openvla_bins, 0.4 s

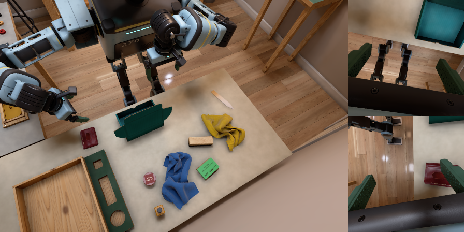R -387 -32 806, 17 11 98, 61 77 -19, 110. L -41 -169 777, -7 45 89, -88 38 -27, 110. Base. Camera 1738, 7 -46 -89

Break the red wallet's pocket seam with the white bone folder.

152 125 130 121 100 41 255 128 128 128 128 128 128 255 128 128 128
